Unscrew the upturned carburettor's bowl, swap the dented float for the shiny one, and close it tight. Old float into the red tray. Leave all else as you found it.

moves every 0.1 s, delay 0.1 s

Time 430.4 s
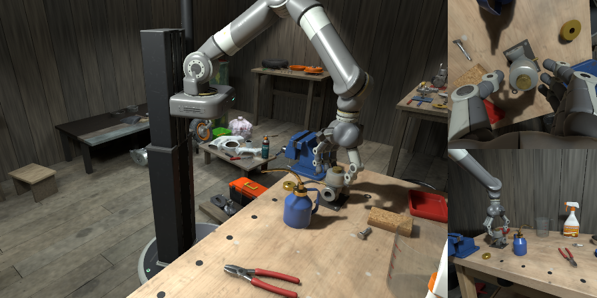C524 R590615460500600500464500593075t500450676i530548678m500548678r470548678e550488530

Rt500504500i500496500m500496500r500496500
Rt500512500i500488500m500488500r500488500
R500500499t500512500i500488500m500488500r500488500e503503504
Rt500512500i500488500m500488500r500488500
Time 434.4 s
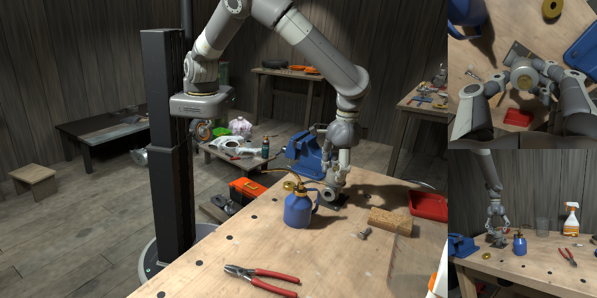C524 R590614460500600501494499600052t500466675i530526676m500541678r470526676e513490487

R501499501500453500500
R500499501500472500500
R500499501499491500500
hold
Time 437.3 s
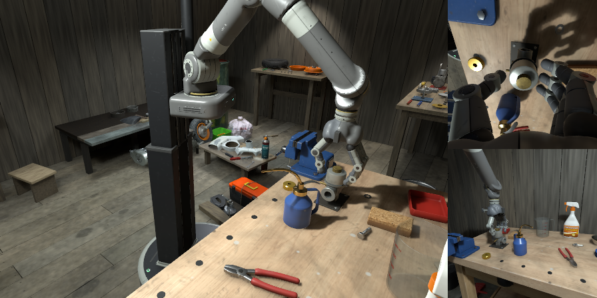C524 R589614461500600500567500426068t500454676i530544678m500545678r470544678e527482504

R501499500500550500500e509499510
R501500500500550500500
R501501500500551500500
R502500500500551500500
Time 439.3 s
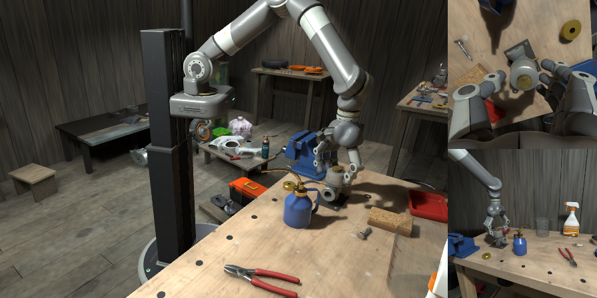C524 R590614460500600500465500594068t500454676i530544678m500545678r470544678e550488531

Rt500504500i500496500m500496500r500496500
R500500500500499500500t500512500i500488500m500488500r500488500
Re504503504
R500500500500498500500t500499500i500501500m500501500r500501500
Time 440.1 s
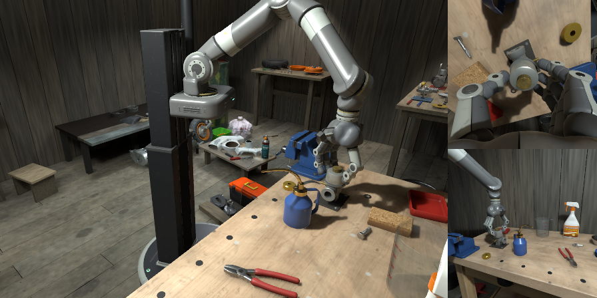C524 R590614460500600500455500589053t500464675i530535677m500541678r470535677e552489532

R500500501500459500500t500525492i500488498m500479496r500488498
R500499502500451500500m500476496
R499499502500447500500t500524493
R499499502500446500500
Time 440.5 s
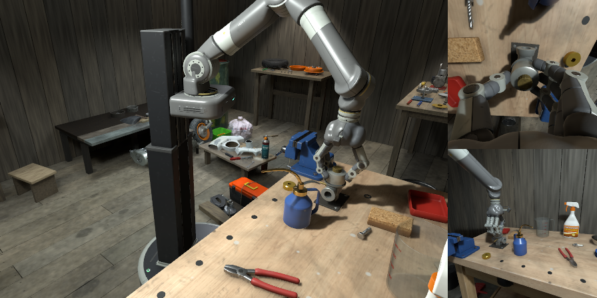C524 R591614460500600501410499544052t500466674i530527676m500541678r470528676e547486526

R499500501500446499500t500524493i500495499m500478496
R499500501500446499500t500523493i500496499m500479496r500494499
R498500501500446499500t500522494i500497499m500479496
R498500501500446500500t500521494m500480496r500495499
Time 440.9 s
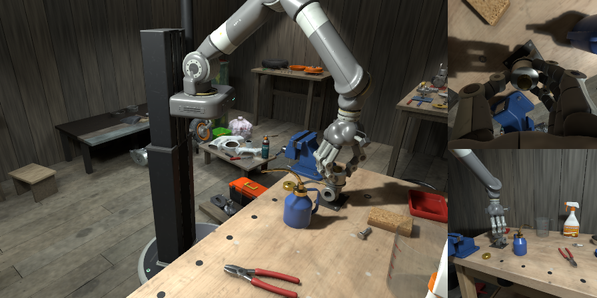C524 R591614461500600500407500463052t500466675i530526676m500541678r470528677e541484520

R498500500500446500500
R497500500500446499500t500520494i500497499m500481496
R497500499500447499500r500496499
R498500499500447500500t500519495i500498500
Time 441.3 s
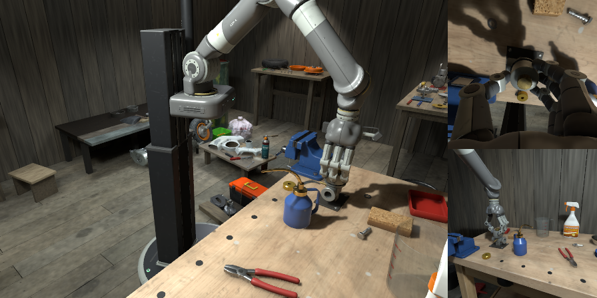C524 R590614462500600500465500406052t500466675i530527676m500541678r470528677e536482515

R498500498500446500500
R498500498501446500500
R498500498501447500500e484501482
R499500497500447500500
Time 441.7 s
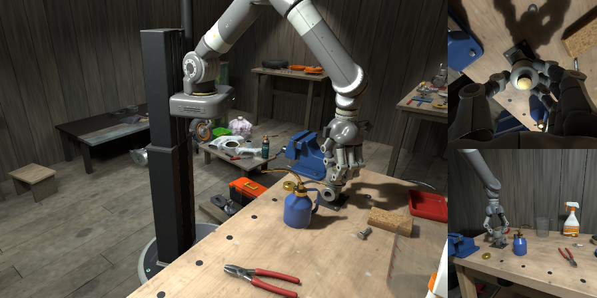C524 R590614462500600500545500411052t500465675i530527677m500541678r470528677e530481508

R499500497500446500500t500518495m500482497
R499499497500446500500r500497499
R500499497500447500500
R500499497500447500500
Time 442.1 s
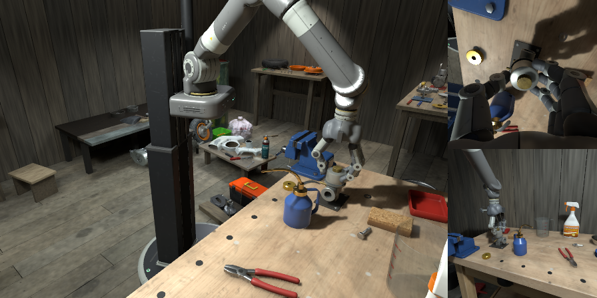C524 R589614461500600500596500473052t500465675i530527677m500541678r470528677e524482502

R501499497500446500500
R501498498500447500500
R502498498500447500500
R502498498500447500500
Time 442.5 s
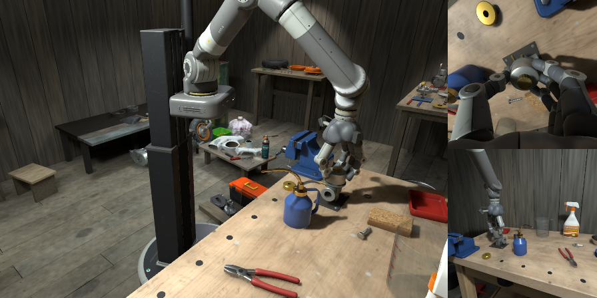C524 R589614460500600500585500553052t500466675i530527677m500541679r470528677e519484496

R502498499500447500500t500516496i500498499e488507486
R502497499500448500500
R502497500500449500500
R502497500500450500500
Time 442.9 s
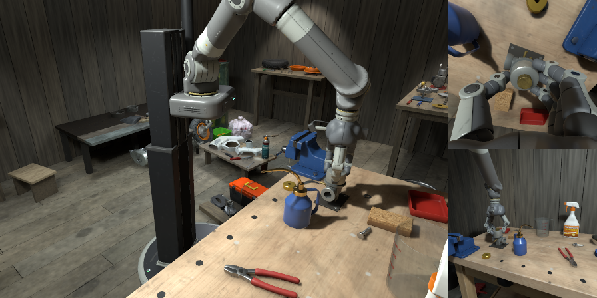C524 R590614460500600500520500598052t500466675i530527677m500541679r470528677e515488490

R501497501500449500500e489508487
R501497502500450500500m500482496e481515479
R501497501500465500500i500498499r500497499e483515481
R500497501500486500500
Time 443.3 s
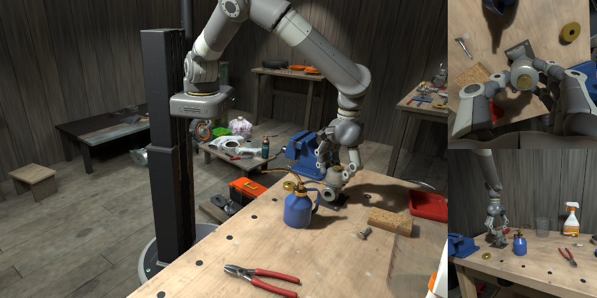C524 R590614460500600500448499585052t500465676i530527676m500541679r470528677e509493483

hold
hold
R499499500500500500500
hold
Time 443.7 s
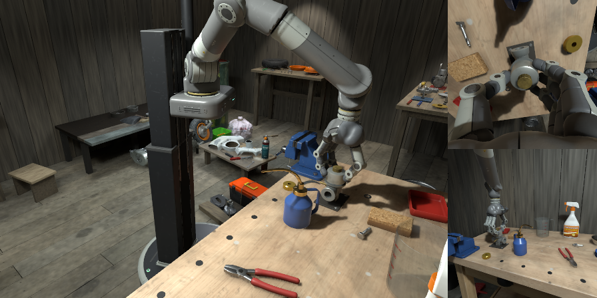C524 R590614460500600500443500582052t500466676i530527676m500541679r470528677e509494482

hold
hold
R500500500
hold
hold
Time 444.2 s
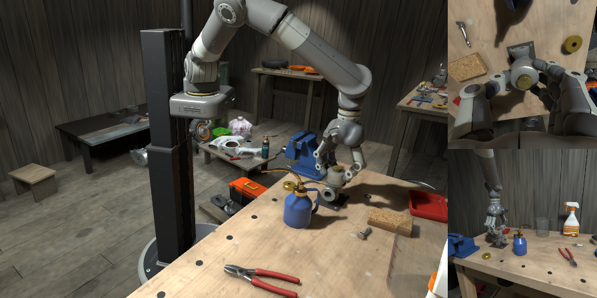C524 R591614460499600500443500582052t500466676i530527676m500541679r470528677e509494482

hold
R499498500t500513497i500499500m500485498
R499497501500501499500t500505499m500494499r500499500
R499497501500502499500t500499500i500501500m500501500r500501500
R499497501500504500500t500498500i500502500m500502500r500502500
R499498500500511500500t500498500i500504500m500503500r500503500
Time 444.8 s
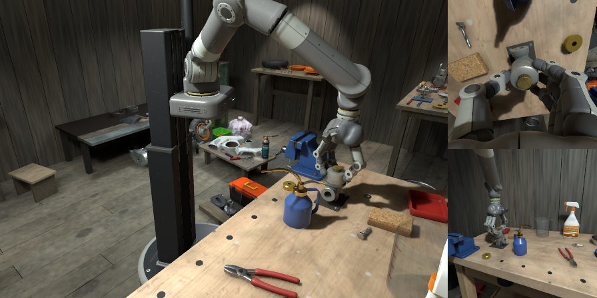C524 R590613460500600500445500583055t500464676i530528676m500542679r470529677e508493483

R499499500500520500500t500497500i500505500m500504500r500504500
R499500500500534500500t500490500i500512501m500508500r500512501
R499500500500546500500i500512501m500505499
R499500500500550500500t500493500i500510501m500500499r500509501
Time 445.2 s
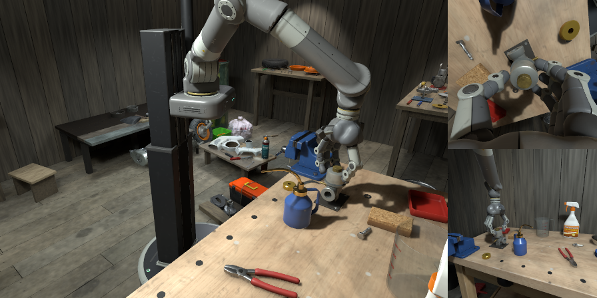C524 R590613460500600500483500598067t500458676i530536677m500548679r470537678e510491485

R499500500500551500500t500497500m500496500e506494508
R498500500500551500500m500495500
R499500501500551500500m500497500
R499500501500551500500r500501500
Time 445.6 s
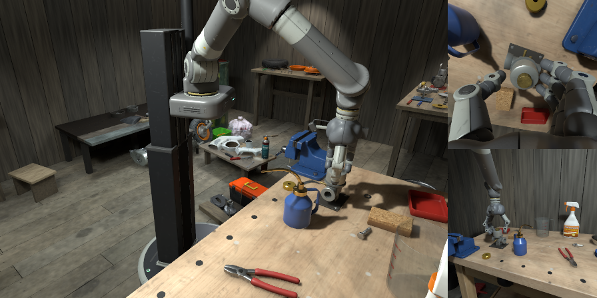C524 R589613460500600500558500582068t500454676i530543678m500545678r470543678e514487490

R499500501500551500500
R499500501500551500500
R500500501500551500500e508495509
R500500502500551500500
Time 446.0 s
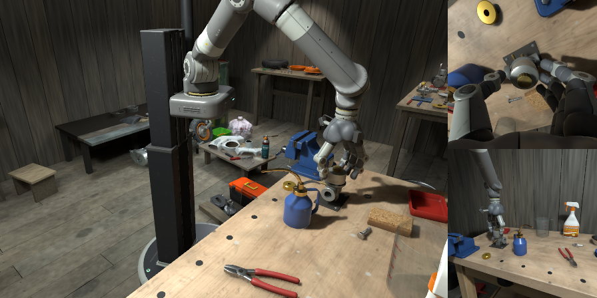C524 R589613460500600500599500516068t500454676i530543678m500545678r470544678e518485495

R500500501500551500500
R501500502500551500500
R501500502500551500500
R501500501500551500500
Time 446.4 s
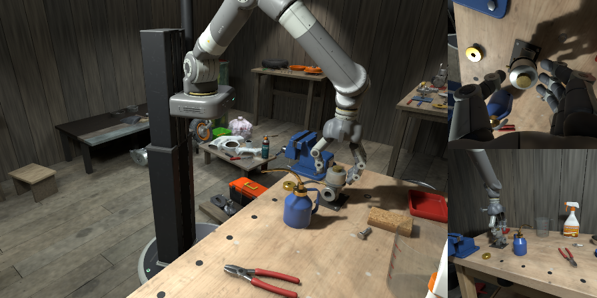C524 R589613461500600500581500441068t500454676i530543678m500545678r470544678e523483500

R500500501500550500500
R501500501500550500500e509498510
R501500500500551500500
R501500499500551500500
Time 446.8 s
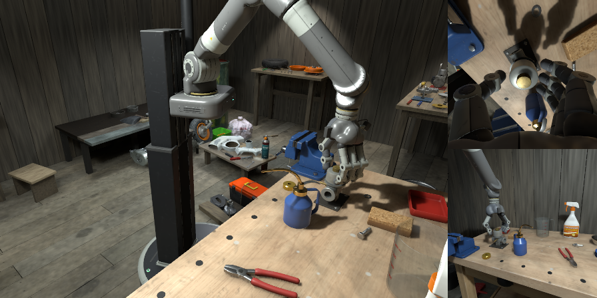C524 R590613462500600500515500401068t500454676i530543678m500545678r470544678e528482506

R502500500500551500500
R502501500499551500500
R501501500499551500500
R500500499500550500500
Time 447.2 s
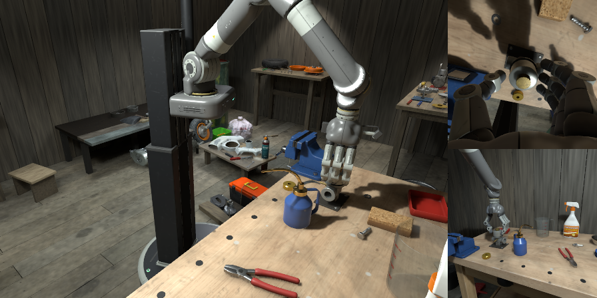C524 R590614461500600500440500420068t500454676i530543678m500545678r470544678e533482512

R500500499500550500500e510502510
R501500499500550500500
R500500499500551500500
R500500499500551500500
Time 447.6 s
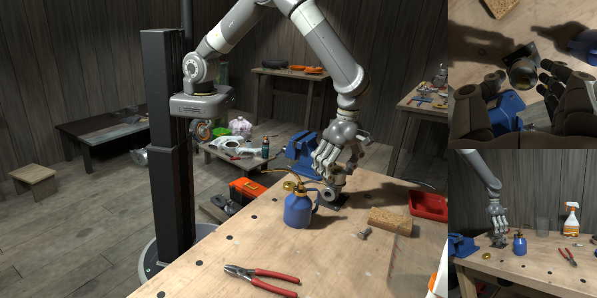C524 R591614461500600500401500486068t500454676i530543678m500545678r470544678e538483517

R500501499500551501500
R499501499500551501500
R499501499499550500500e511504512
R499500499499550500500
